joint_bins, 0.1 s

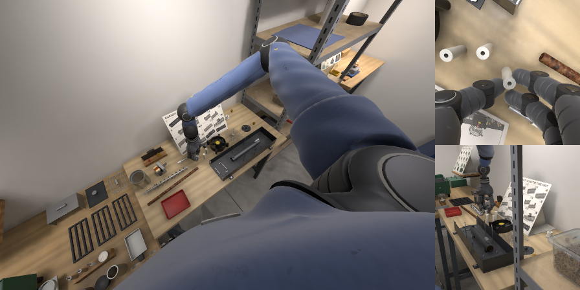R joints 86 28 -120 108 -61 -13 34, 634 -106 908, 0 0 -100, -69 73 0, 2, tips 0 -14 175, 15 15 178, -15 7 175. Torso joints 930. Base. Head -24 55. Camera 124 -35 1735, 52 -23 -82, -41 -91 0

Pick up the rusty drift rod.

127 128 128 127 129 128 127 0 128 128 128 128 128 128 128 128 128 128 128 128 128 128 128
